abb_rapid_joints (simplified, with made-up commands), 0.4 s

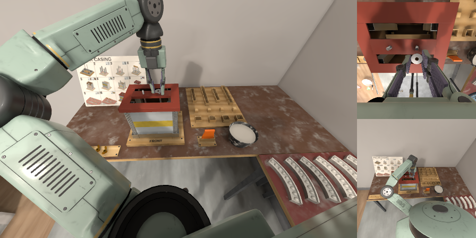R joints -48 118 70 98 58 104 -43, 662 -70 257, 0 0 -100, -26 -96 0, 25. Torso joints 611. Base. Head -17 47. Camera 232 -24 528, 65 -20 -73, -30 -95 0
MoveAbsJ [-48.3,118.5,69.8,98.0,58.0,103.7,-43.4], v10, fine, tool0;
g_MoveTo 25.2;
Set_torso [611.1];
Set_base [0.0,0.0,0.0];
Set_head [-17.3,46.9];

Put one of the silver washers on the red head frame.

MoveAbsJ [-46.9,118.3,70.9,96.2,58.8,103.6,-42.6], v20, fine, tool0;
g_MoveTo 19.6;
